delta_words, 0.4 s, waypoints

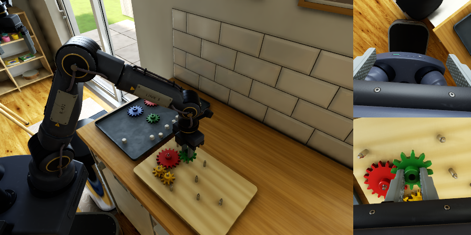R 28 625 499, 0 100 0, 64 0 -77, 22. L -600 341 755, 0 100 0, 100 0 1, 110. Base. Camera 1627, -1 67 74, 100 2 0

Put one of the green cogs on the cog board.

R left 1 down 8 away 1 tipaway 0 close 22 L right 0 B500500500
